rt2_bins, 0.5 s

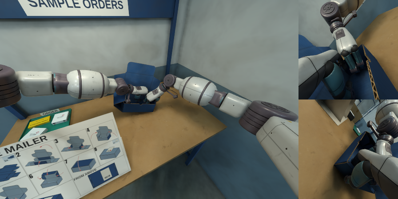R 815 19 28, 31 13 -94, -35 94 1, 4, tips 23 48 152, 29 73 153, 7 71 151. L 846 79 51, 35 -9 -93, -44 86 -24, 27, tips 24 -25 133, 25 -91 135, 8 -55 93. Base. Head 3 40. Camera 223 4 569, 77 4 -64, 5 -100 0

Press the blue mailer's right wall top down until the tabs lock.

0 128 128 132 128 128 128 255 127 129 127 128 128 128 128 128 128 125 133 158 129 131 126 193 128 128 128 129 127 128 128 128 128 128 128 128 128 128
